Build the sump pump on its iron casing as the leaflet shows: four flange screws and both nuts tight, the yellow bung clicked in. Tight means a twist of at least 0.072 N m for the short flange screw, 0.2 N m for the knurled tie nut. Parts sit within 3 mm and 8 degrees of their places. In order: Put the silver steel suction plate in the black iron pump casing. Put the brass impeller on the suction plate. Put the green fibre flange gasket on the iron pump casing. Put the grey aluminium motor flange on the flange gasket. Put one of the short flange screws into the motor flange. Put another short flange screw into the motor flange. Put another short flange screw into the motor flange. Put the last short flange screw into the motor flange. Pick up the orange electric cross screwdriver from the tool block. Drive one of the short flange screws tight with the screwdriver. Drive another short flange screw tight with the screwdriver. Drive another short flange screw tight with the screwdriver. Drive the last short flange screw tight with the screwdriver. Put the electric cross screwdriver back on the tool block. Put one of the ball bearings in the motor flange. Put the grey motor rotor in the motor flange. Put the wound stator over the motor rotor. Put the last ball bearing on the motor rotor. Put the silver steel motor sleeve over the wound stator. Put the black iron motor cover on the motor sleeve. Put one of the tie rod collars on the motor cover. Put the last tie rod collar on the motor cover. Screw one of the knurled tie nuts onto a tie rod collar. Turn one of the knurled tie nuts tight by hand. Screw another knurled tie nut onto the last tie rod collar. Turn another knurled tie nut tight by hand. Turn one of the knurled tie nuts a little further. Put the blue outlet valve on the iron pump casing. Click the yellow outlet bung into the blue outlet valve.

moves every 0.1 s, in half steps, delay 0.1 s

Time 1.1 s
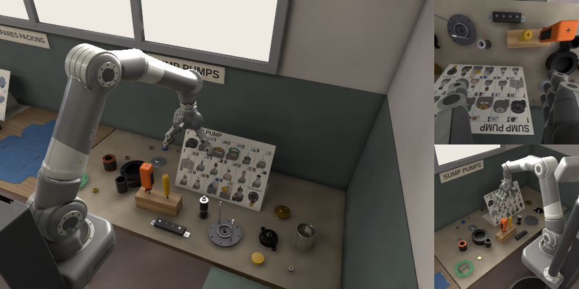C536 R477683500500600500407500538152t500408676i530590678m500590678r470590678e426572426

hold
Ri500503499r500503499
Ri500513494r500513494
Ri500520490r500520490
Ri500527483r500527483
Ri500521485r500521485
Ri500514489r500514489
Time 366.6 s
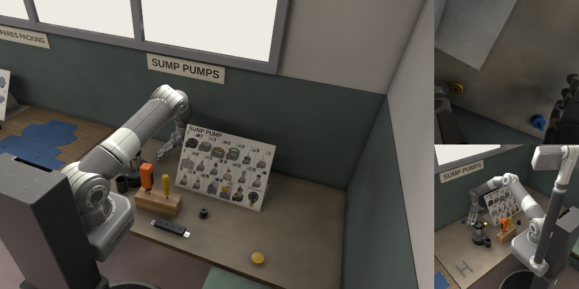C536 R460752567495600498401495486152t500380655i530619660m500618660r470618662e458626488

R480500498
R480500498
R480498498e503496496
R482496497r500505494e505496495
R490488498e501492496
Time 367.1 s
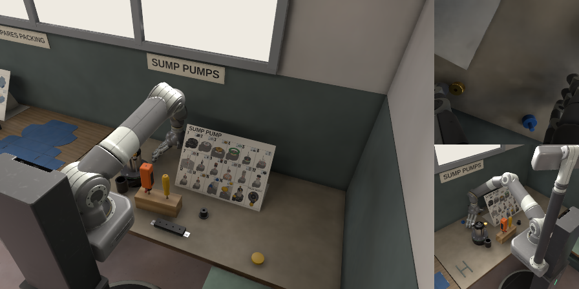C536 R454752567495600498401495486152t500380655i530619660m500618660r470618662e458625488

R497474504r500505494e497484495
R502458509r500505494e495478493
R504452513r500505494e493478493
R502460511r500505494e495484495
R500474508r500505494e497490495
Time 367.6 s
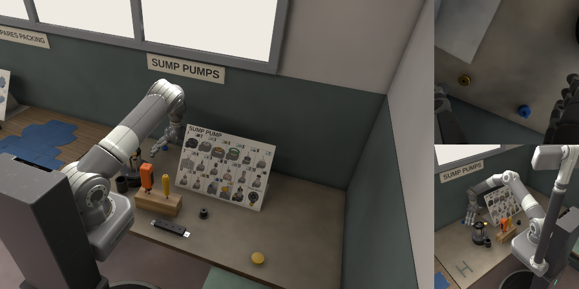C536 R454743569495600498401495486152t500380655i530619660m500618660r470618662e456620487

Rr500505494e496496499
Rr500505494
Rr500505494
R500498500r500505494
Rr500505494
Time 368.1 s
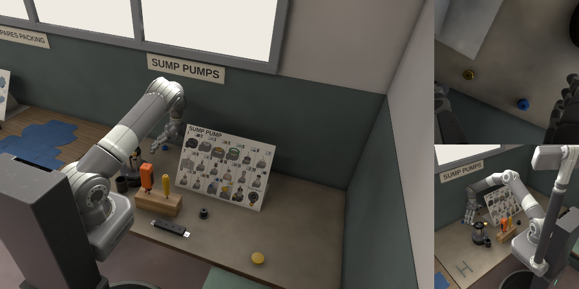C536 R454741569495600498401495486152t500380655i530619660m500618660r470618662e456620487

Rr500505494
Rr500505494
Rr500505494
Rt500502503m500498502
Rt500509509i500502499m500491507
Rt500519515i500502500m500481513
Rt500524517i500504498m500476515r500506494
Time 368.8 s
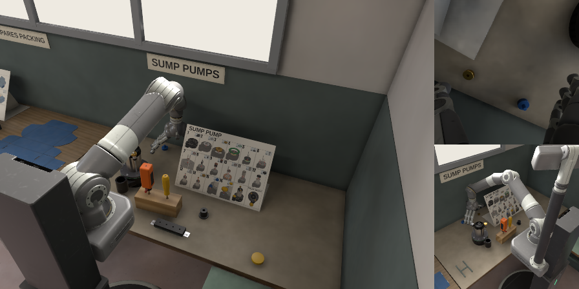C536 R454740569495600498401495486152t500387663i530621659m500610667r470618662e456620487

Rt500520513i500504498m500481511
hold
hold
hold
R499498504t500503501m500497501
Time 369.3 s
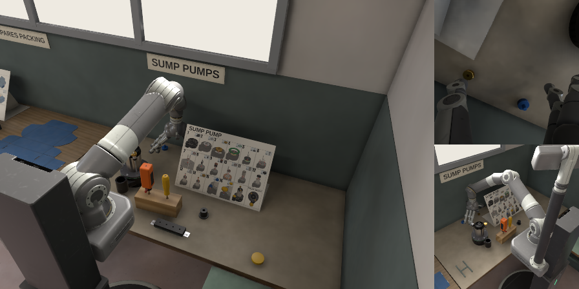C536 R454740569495600498401495486152t500407676i530625657m500591678r470619662e456620487

R496498511t500511500m500489500
R497498518t500512500m500487500
R498500520t500511499m500489499
R502504519502498500500t500509500m500489500
R509506514t500507500m500488500
